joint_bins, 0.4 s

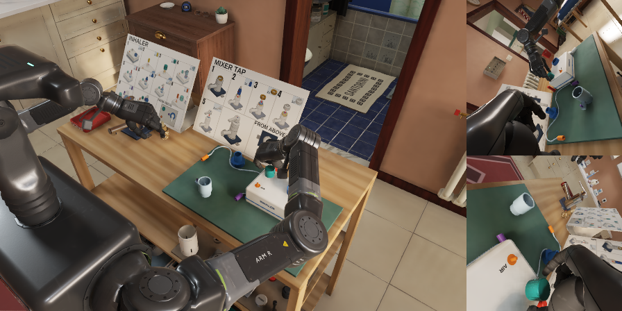R joints 70 15 -61 53 91 -68 -80, 615 -42 103, 30 5 -95, -17 99 0, 33, tips 15 13 125, 15 78 126, 7 44 67, -10 41 60, -22 40 53. L joints 23 71 -14 116 97 -55 -43, 434 280 202, 35 -11 -93, -39 88 -25, 34, tips 15 -13 124, 15 -80 125, 6 -44 74, -10 -40 66, -22 -39 60. Torso joints 334. Base. Camera -96 -452 883, 59 46 -66, 61 -79 -1

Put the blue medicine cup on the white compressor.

131 135 129 151 125 124 146 121 127 125 128 128 131 128 128 128 131 128 128 129 129 127 130 127 129 129 127 129 128 127 90 128 128 128 128 128 128 128 128 128 128 128 128 128 128 128 128 128 128 128
